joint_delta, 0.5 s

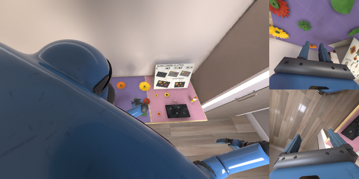R joints 26 18 94 0 -112 -26, 488 -416 236, 0 0 -100, 0 100 0, 94. L joints -16 -22 105 -40 -86 96, 319 297 115, 16 62 -77, -97 24 0, 34. Torso joints 845. Base. Head 45 60. Camera 77 47 954, 35 35 -87, 71 -71 0

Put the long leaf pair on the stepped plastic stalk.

L226522413535429696500 B500500500
